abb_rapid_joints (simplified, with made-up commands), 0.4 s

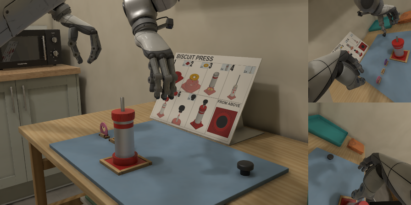R joints 124 29 -118 66 -59 106 -33, 609 -71 218, -1 1 -100, -24 -97 -1, 71, tips 11 7 134, 24 95 136, 7 95 136, -11 95 132. L joints 78 88 -48 127 96 -70 33, 561 277 276, 0 0 -100, -87 50 0, 14, tips 16 -35 134, 25 -66 135, 7 -66 135, -11 -66 131. Torso joints 578. Camera 158 -695 365, 55 80 -23, 82 -57 -2
T_ROB_R: MoveAbsJ [124.0,28.9,-117.9,66.1,-58.6,106.4,-33.5], v10, fine, tool0;
T_ROB_R: g_MoveTo 71.5;
T_ROB_R: Set_thumb [11.4,6.9,134.0];
T_ROB_R: Set_index [24.4,94.7,135.8];
T_ROB_R: Set_middle [6.7,94.5,135.5];
T_ROB_R: Set_ring [-11.1,95.3,131.7];
T_ROB_L: MoveAbsJ [77.9,88.2,-47.6,126.6,96.0,-70.1,32.5], v10, fine, tool0;
T_ROB_L: g_MoveTo 14.3;
T_ROB_L: Set_thumb [16.0,-35.1,134.1];
T_ROB_L: Set_index [24.9,-65.5,135.3];
T_ROB_L: Set_middle [6.5,-65.8,135.3];
T_ROB_L: Set_ring [-11.4,-66.1,131.3];
Set_torso [578.2];

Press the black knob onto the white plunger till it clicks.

T_ROB_R: MoveAbsJ [120.5,35.7,-119.0,69.0,-74.6,94.0,-55.9], v300, fine, tool0;
T_ROB_R: Set_thumb [11.6,6.9,134.0];
T_ROB_R: Set_index [24.4,94.6,135.8];
T_ROB_R: Set_middle [6.7,94.7,135.6];
T_ROB_R: Set_ring [-11.0,95.5,131.7];
T_ROB_L: MoveAbsJ [77.9,88.3,-47.6,126.5,96.1,-70.0,32.4], v10, fine, tool0;
T_ROB_L: g_MoveTo 14.6;
T_ROB_L: Set_thumb [15.9,-35.3,134.1];
T_ROB_L: Set_middle [6.5,-65.3,135.5];
T_ROB_L: Set_ring [-11.4,-66.7,131.3];
